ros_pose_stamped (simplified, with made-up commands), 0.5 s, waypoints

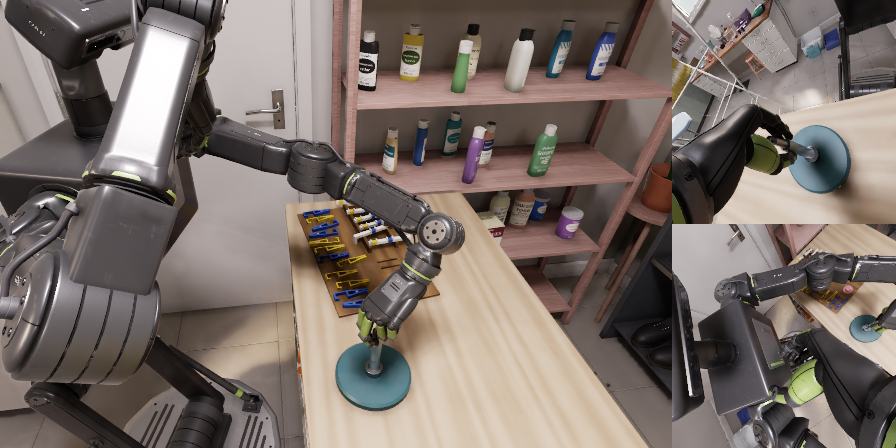R 171 -92 528, -82 1 -57, 42 68 -60, 49, tips 15 15 124, 21 79 125, 4 79 125, -12 80 122, -27 82 110. L 510 -72 135, 1 0 -100, 74 67 0, 16, tips 17 -30 125, 24 -62 125, 7 -61 126, -10 -43 56, -22 -42 51. Base. Camera 488 -596 759, -9 80 -59, 99 13 2
right_pose: {position: {x: 0.1711, y: -0.0920, z: 0.5279}, orientation: {x: -0.357, y: -0.810, z: 0.183, w: 0.428}}
right_gripper: {position: 0.0493}
right_thumb: {thumb_x: 0.0146, thumb_y: 0.0150, thumb_z: 0.1241}
right_index: {index_x: 0.0210, index_y: 0.0794, index_z: 0.1252}
right_middle: {middle_x: 0.0041, middle_y: 0.0791, middle_z: 0.1247}
right_ring: {ring_x: -0.0124, ring_y: 0.0796, ring_z: 0.1217}
right_little: {little_x: -0.0275, little_y: 0.0819, little_z: 0.1095}
left_pose: {position: {x: 0.5098, y: -0.0717, z: 0.1352}, orientation: {x: 0.405, y: 0.914, z: 0.000, w: 0.004}}
left_gripper: {position: 0.0161}
left_thumb: {thumb_x: 0.0169, thumb_y: -0.0304, thumb_z: 0.1247}
left_index: {index_x: 0.0241, index_y: -0.0620, index_z: 0.1253}
left_middle: {middle_x: 0.0066, middle_y: -0.0611, middle_z: 0.1260}
left_ring: {ring_x: -0.0099, ring_y: -0.0430, ring_z: 0.0557}
left_little: {little_x: -0.0221, little_y: -0.0421, little_z: 0.0509}
base: {forward: 0.0000, left: 0.0000, turn_left: 0.000}

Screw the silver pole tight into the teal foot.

right_pose: {position: {x: 0.1717, y: -0.0912, z: 0.5279}, orientation: {x: -0.357, y: -0.809, z: 0.183, w: 0.429}}
right_gripper: {position: 0.0496}
right_thumb: {thumb_x: 0.0146, thumb_y: 0.0147, thumb_z: 0.1241}
right_index: {index_x: 0.0210, index_y: 0.0796, index_z: 0.1250}
right_middle: {middle_x: 0.0040, middle_y: 0.0792, middle_z: 0.1248}
right_ring: {ring_x: -0.0125, ring_y: 0.0794, ring_z: 0.1217}
right_little: {little_x: -0.0273, little_y: 0.0818, little_z: 0.1097}
left_pose: {position: {x: 0.5104, y: -0.0714, z: 0.1346}, orientation: {x: 0.080, y: 0.997, z: 0.001, w: 0.006}}
left_gripper: {position: 0.0281}
left_thumb: {thumb_x: 0.0152, thumb_y: -0.0250, thumb_z: 0.1247}
left_index: {index_x: 0.0231, index_y: -0.0689, index_z: 0.1253}
left_middle: {middle_x: 0.0066, middle_y: -0.0691, middle_z: 0.1260}
left_ring: {ring_x: -0.0098, ring_y: -0.0405, ring_z: 0.0634}
left_little: {little_x: -0.0217, little_y: -0.0396, little_z: 0.0556}
